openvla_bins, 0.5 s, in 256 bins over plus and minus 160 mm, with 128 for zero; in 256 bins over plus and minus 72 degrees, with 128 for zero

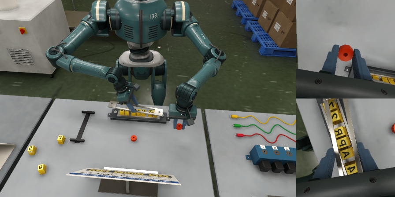R -70 42 993, 39 71 59, -20 69 -69, 44. L 141 125 874, -3 71 70, -100 -7 3, 27. Base. Camera 822, 2 -71 -71

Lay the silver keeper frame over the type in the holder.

140 132 136 128 120 120 79 128 128 128 128 128 128 2 128 128 128
